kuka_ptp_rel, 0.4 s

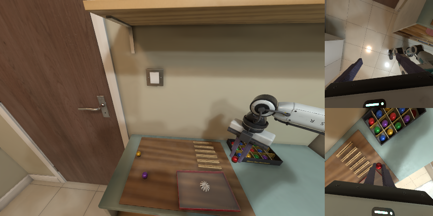R joints 73 95 -73 119 -89 89 -84, 325 -449 103, 0 0 -100, -96 -29 0, 22. L joints 124 98 -100 131 -77 110 -143, 271 400 196, 0 0 -100, 0 -100 0, 128. Torso joints 336. Base. Head -21 30. Camera 154 -32 530, 81 -31 -50, -36 -93 0

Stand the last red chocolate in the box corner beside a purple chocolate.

R: PTP_REL {A1 3.28, A2 6.00, A3 -4.74, A4 -13.07, A5 0.98, A6 -1.21, A7 -19.06}
R: GRIP(20.6)
